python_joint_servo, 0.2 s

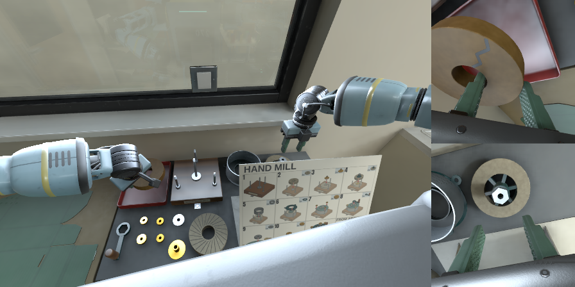R joints 111 56 -120 89 -83 70 -143, 482 -395 963, -2 -1 -100, -11 -99 1, 51. L joints 95 34 -111 103 55 -74 -58, 500 192 909, 38 18 -91, -64 76 -11, 45. Torso joints 508. Base. Head -12 45. Camera 106 -16 1436, 69 -15 -71, -21 -98 0
right.servo_j([1.942, 0.977, -2.100, 1.556, -1.445, 1.227, -2.502])
right.gripper.move(0.051)
left.servo_j([1.662, 0.590, -1.929, 1.795, 0.957, -1.284, -1.016])
left.gripper.move(0.045)
torso.move(0.508)
base.move(0.000, 0.000, 0.000)
head.move(-0.210, 0.785)

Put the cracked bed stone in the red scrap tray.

right.servo_j([1.938, 0.977, -2.101, 1.553, -1.444, 1.225, -2.505])
left.servo_j([1.610, 0.621, -1.966, 1.763, 0.885, -1.200, -1.039])
left.gripper.move(0.031)
head.move(-0.208, 0.785)
